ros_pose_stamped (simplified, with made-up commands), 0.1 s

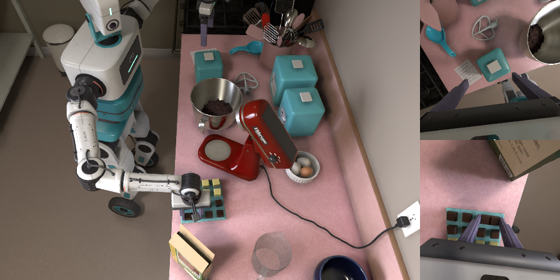R 505 -462 22, 0 0 -100, -96 -29 0, 53. L 390 288 268, 0 0 -100, 0 -100 0, 128. Base. Camera 634 -901 1186, -10 56 -82, 98 22 3
right_pose: {position: {x: 0.5050, y: -0.4621, z: 0.0223}, orientation: {x: 0.803, y: -0.596, z: 0.000, w: 0.000}}
right_gripper: {position: 0.0530}
left_pose: {position: {x: 0.3896, y: 0.2877, z: 0.2682}, orientation: {x: 1.000, y: 0.001, z: 0.000, w: 0.000}}
left_gripper: {position: 0.1280}
base: {forward: 0.0000, left: 0.0000, turn_left: 0.000}

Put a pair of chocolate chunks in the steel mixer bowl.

right_pose: {position: {x: 0.5050, y: -0.4613, z: 0.0298}, orientation: {x: 0.803, y: -0.596, z: 0.001, w: 0.000}}
right_gripper: {position: 0.0515}
left_pose: {position: {x: 0.3893, y: 0.2876, z: 0.2680}, orientation: {x: 1.000, y: 0.001, z: 0.000, w: 0.000}}
